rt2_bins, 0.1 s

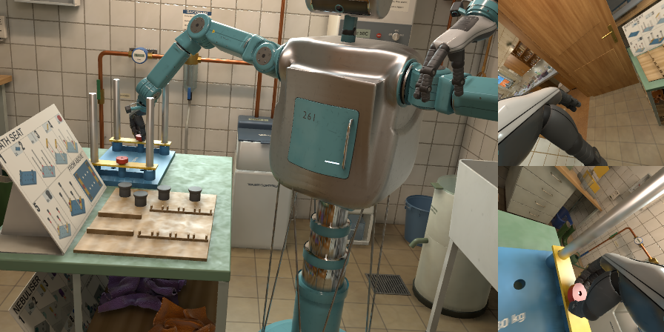R 125 -774 82, -14 3 -99, -27 -96 1, 29, tips 11 24 124, 21 67 125, 4 69 124. L 355 361 474, 0 0 -100, -97 26 -1, 96, tips 15 12 123, 21 -106 124, 4 -106 125. Base. Camera 1266 641 610, -75 -58 -33, -63 77 8

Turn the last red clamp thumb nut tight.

0 128 128 128 127 124 110 218 128 128 128 128 128 128 128 128 128 128 128 128 128 128 128 0 128 128 128 128 128 128 128 128 128 128 128 128
